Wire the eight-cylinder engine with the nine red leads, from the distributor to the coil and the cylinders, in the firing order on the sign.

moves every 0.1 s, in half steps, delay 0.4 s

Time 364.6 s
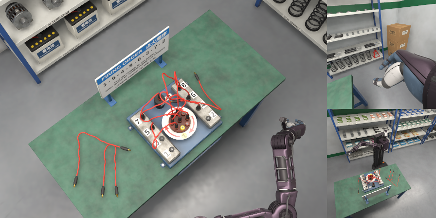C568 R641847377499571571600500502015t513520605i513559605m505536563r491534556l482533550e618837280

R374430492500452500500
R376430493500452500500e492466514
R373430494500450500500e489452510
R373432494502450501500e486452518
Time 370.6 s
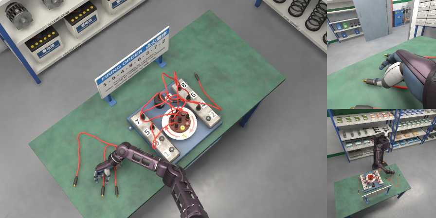C568 R435926324495566425400500507015t513520605i513559605m505536563r491534556l482533550e517890324

hold
R501504492500500500500
R500512480498498499500
R500520471
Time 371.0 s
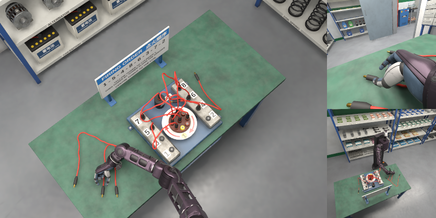C568 R435927324497566425400500504015t513520605i513559605m505536563r491534556l482533550e515890324

R500526471498498499500
R501528478t500504499i500497499
R501528487500498500500t501509498i501492498m500500498r500500499l501500499
R501520494t500503500i500498500m501500500r501500500l501500500
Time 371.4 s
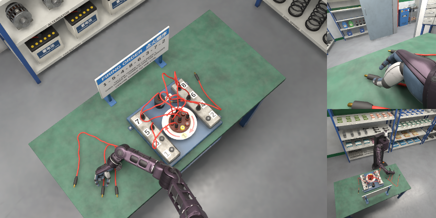C568 R435930321498565424400500503015t513520605i513559605m505536563r491534556l482533550e516892322

Rt500506499i500495499m500500499r500500499l501500499
Rt499497501i499504501m500500501r500500501l500500501
Ri499502501
Rt500502501i500499501
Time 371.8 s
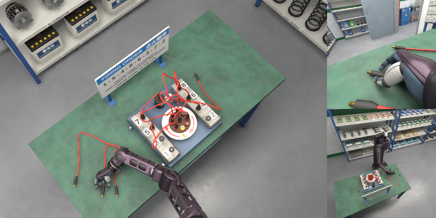C568 R435935319499565424400500502007t513525604i513554604m505536561r492534555l482533550e515894320

Rt500504500i500496500
Rt500506500i500494500
Rt500506500i501495500
Rt500502500i500498500
